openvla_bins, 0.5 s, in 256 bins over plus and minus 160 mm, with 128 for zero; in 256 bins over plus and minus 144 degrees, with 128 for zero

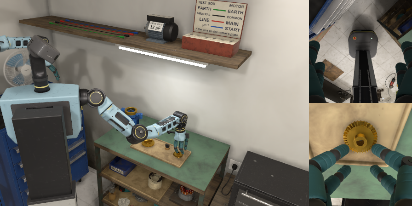R 165 286 1603, 8 91 40, 44 -39 81, 31, tips 18 -23 131, 19 23 131, -19 23 131, -19 -23 131. L -659 -154 1587, -4 89 46, 97 -7 23, 112, tips 19 66 131, 19 -66 131, -19 -66 131, -19 66 131. Base. Camera 1038, 4 -89 -46

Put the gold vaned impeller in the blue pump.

129 135 131 128 128 128 65 128 129 128 128 127 128 128 128 129 128 129 129 128 128 128 128 128 128 255 128 128 128 128 128 128 128 128 128 128 128 128 128 128 128
